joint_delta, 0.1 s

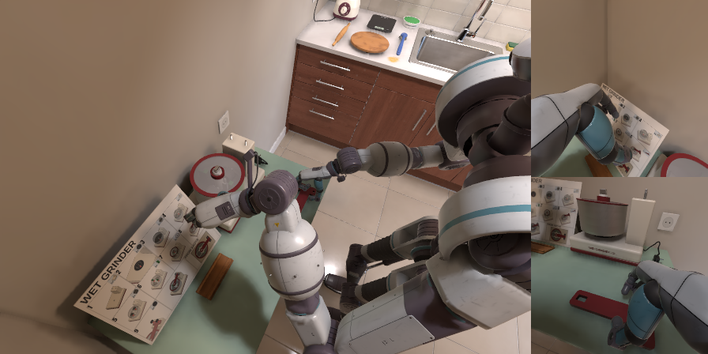R joints -14 30 -14 129 14 -52 45, 398 -145 34, 5 41 -91, 99 -11 1, 32, tips 23 22 137, 24 95 139, 8 54 93. L joints 33 25 -18 132 -1 -106 88, 636 213 364, 49 -30 -82, -55 -84 -2, 45, tips 21 -13 153, 21 -103 155, 9 -54 93. Torso joints 551. Base. Camera 384 512 1030, 16 -56 -81, -94 -34 4

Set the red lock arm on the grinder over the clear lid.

R501495496494495504499501t500500500i500500500m500500500 L500500500500500500500501t500500500i501500500m500500500 B500500500
